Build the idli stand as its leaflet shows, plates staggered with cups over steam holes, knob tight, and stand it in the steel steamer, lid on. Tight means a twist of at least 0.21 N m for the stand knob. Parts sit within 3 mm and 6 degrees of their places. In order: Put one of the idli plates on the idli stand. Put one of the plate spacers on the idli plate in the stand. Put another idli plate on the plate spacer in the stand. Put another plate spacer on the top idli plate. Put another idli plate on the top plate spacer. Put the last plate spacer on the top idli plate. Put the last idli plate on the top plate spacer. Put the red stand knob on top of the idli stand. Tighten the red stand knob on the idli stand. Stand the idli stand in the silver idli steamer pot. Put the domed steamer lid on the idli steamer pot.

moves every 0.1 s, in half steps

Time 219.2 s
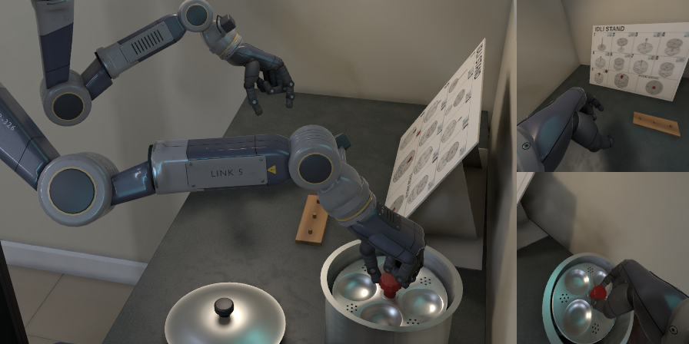C533 R539676446500600500599500484013t520527625i515565625m507545563r490543556l478542551e434631443 L500676578520587455408500460034t515487624i515420626m506456574r490460567l478461559e397664570

Rt499531488i505472488
hold
Rt497530489
Ri501470487
hold
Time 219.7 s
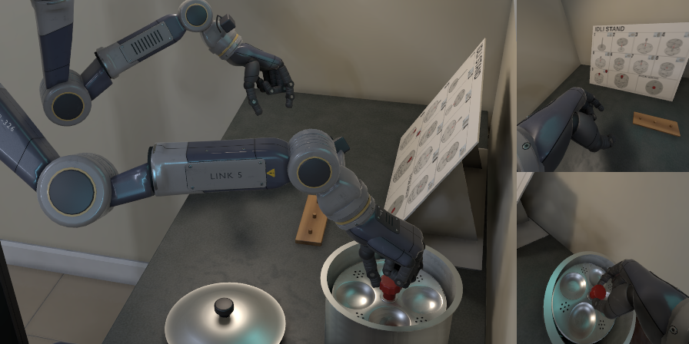C533 R539677446500600500599500484013t516527624i521566626m507545563r490543556l478542551e434632444 L499676578520587455408500460034t515487624i515420626m506456574r490460567l478461559e397664569

Rt505530488i500470486
hold
hold
Rt504531488i505471488
hold
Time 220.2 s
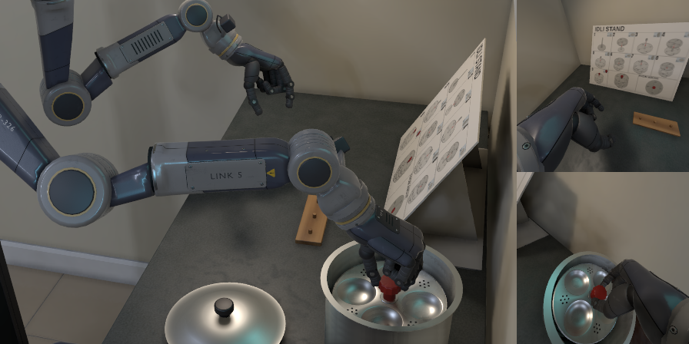C533 R539677446500600500599500484013t519527625i515565625m507545563r490543556l478542551e434632444 L499676578520587455408500460034t515487624i515420626m506456574r490460567l478461559e397664570

hold
Rt500531488
hold
hold
hold
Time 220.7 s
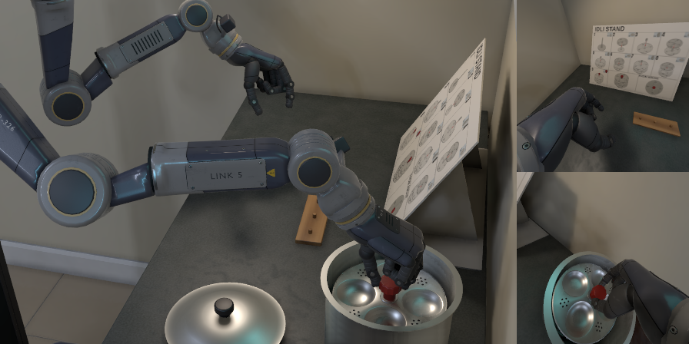C533 R539677446500600500599500484013t519527625i518566625m507545563r490543556l478542551e434632444 L499676578520587455408500460034t515487624i515420626m506456574r490460567l478461559e397664570

hold
hold
hold
R496498495
R494502491
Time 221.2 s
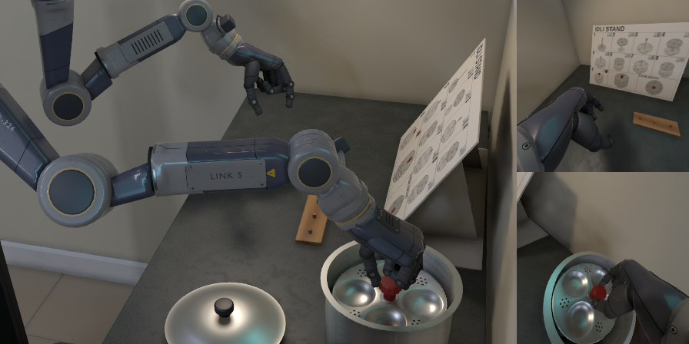C533 R539677446500600500599500484013t518527625i518566626m507545563r490543556l478542551e434632444 L499676578520587455408500460034t515487624i515420626m506456574r490460567l478461559e397664570

R493504493
R497504498
hold
R496496502
Rt502530489i503470487
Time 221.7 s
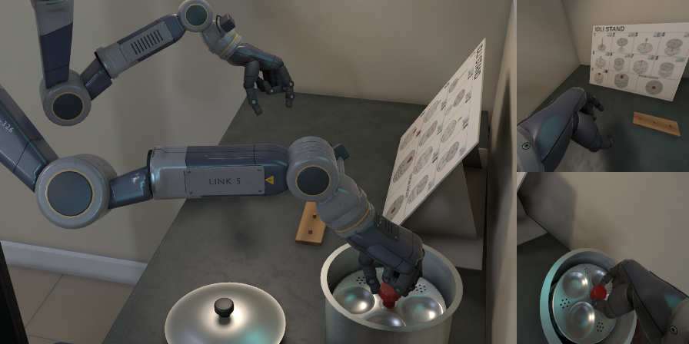C533 R538679445500600500599500484013t518527624i518566626m507545563r490543556l478542551e434632443 L499676578520587455408500460034t515487624i515420626m506456574r490460567l478461559e397664569

hold
hold
R496492500
R497490501
R498488503
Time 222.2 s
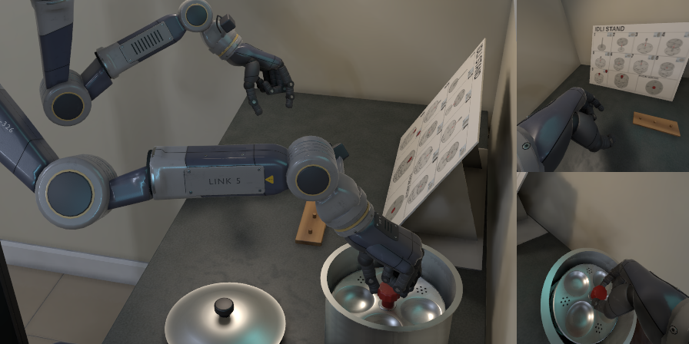C533 R538679445500600500599500484013t518527625i515566625m507545563r490543556l478542551e434632443 L499676578520587455408500460034t515487624i515420626m506456574r490460567l478461559e397664570

R498486506
R500490504
R498498503
R497500501
R496500500t501530488
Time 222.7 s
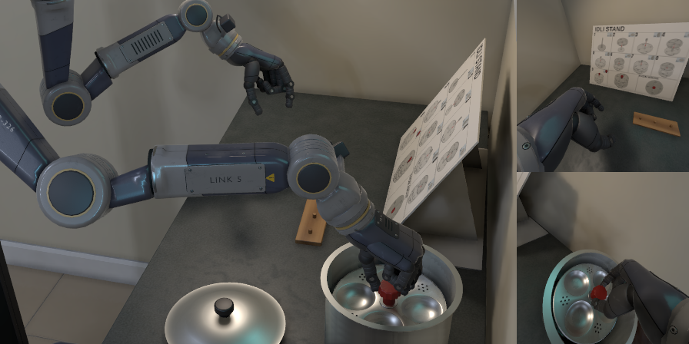C533 R539679446500600500599500484013t518527625i515566625m507545563r490543556l478542551e434632444 L499676578520587454408500460034t515487624i515420626m506456574r490460567l478461559e397664570

hold
hold
R497502501t499523493i504477492
Rt499508498i501492498
Rt500499500i500501500
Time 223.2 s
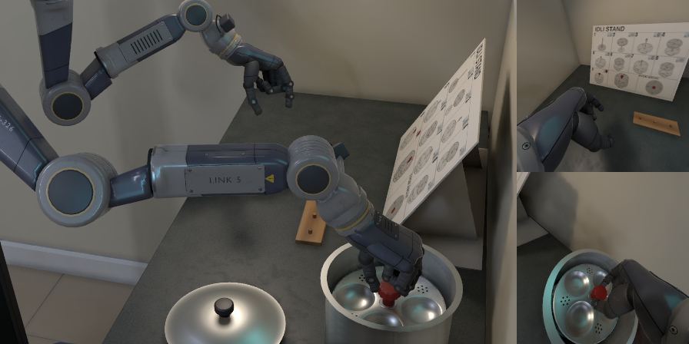C533 R539679446501600500599499484014t518526625i515567625m507545563r490543556l478542551e434632444 L499676578520587454408500460034t515487624i515420626m506456574r490460567l478461559e397664570

Rt500498500i500502500
Rt500497500i500503500
R496500500t500496500i500503500
Rt498494500i500506500m500499505r500498503l501498502
Rt498496500i500504500m500498507r500499503l500499503
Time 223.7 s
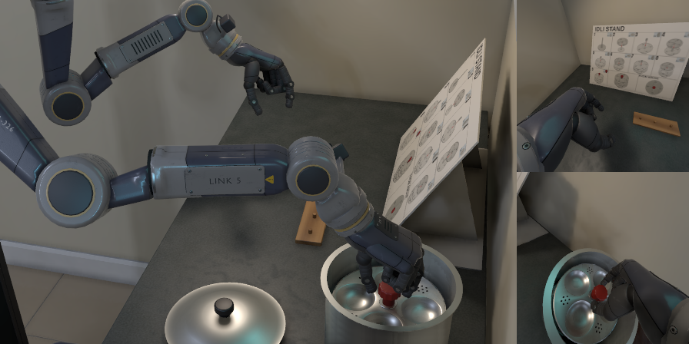C533 R538680445500600500599500484023t517520625i515573625m507544565r490542558l478541552e434632444 L499676578520587454408500460034t515487624i515420626m506456574r490460567l478461559e397664569

R497498501t498498500m499498508r500498507l501498505
Rm499500506r500499505
R497494501t499497500i500503500m500501504r500500504l500500502
R497478501t499495500i500505500m500500502r500500502l500500502
R497458501m500501502r500500502
